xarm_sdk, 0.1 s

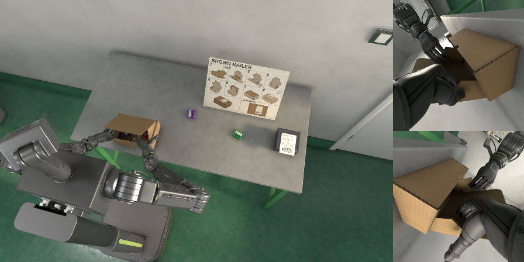R 414 -92 905, 98 -1 -21, 2 100 3, 74, tips 4 -16 100, 17 71 107, 4 70 109, -10 78 104, -22 79 89. L 411 100 905, 98 2 -21, -2 100 -3, 0, tips 13 -34 103, 17 -45 104, 4 -46 104, -11 -47 101, -23 -50 91. Base. Camera -86 -519 2237, 39 12 -91, 24 -97 -3
right.set_servo_cartesian([414.3, -92.0, 905.4, 172.4, 77.9, 171.6])
right.set_gripper_position(782)
right.move_thumb(3.8, -15.9, 100.0)
right.move_index(17.0, 71.3, 107.2)
right.move_middle(4.1, 70.4, 108.8)
right.move_ring(-9.9, 78.4, 104.5)
right.move_little(-21.9, 78.5, 89.3)
left.set_servo_cartesian([411.3, 99.5, 904.9, -172.7, 77.9, -171.5])
left.set_gripper_position(0)
left.move_thumb(12.8, -33.9, 102.9)
left.move_index(16.7, -44.7, 104.2)
left.move_middle(3.5, -45.5, 104.3)
left.move_ring(-10.5, -47.2, 101.2)
left.move_little(-23.1, -50.2, 91.2)
base.move(0.0, 0.0, 0.0)

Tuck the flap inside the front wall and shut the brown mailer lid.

right.set_servo_cartesian([413.2, -92.6, 905.6, 172.7, 77.9, 171.9])
right.set_gripper_position(850)
right.move_thumb(2.8, -23.3, 96.1)
right.move_index(17.0, 79.3, 106.7)
right.move_middle(3.5, 76.3, 108.3)
right.move_ring(-10.3, 86.4, 103.0)
right.move_little(-22.0, 80.6, 88.8)
left.set_servo_cartesian([411.6, 99.2, 904.5, -172.5, 77.9, -171.2])
left.move_thumb(14.7, -45.9, 97.6)
left.move_index(17.1, -37.9, 101.1)
left.move_middle(3.7, -43.3, 102.9)
left.move_ring(-10.4, -47.2, 101.8)
left.move_little(-23.3, -50.3, 91.2)
base.move(0.2, 0.0, 0.0)
